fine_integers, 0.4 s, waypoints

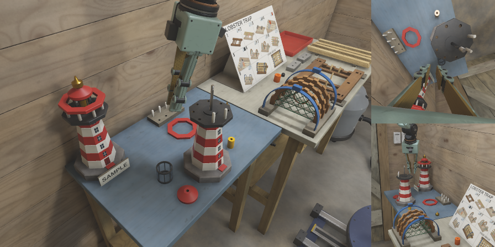R 801 638 246, 12 21 -97, -85 52 1, 22. Camera 375 1061 664, 52 -57 -64, -74 -67 0
80052,63817,24636,-14301,25475,1858,2166

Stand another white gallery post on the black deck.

89846,54875,17356,-16137,24251,2088,2165
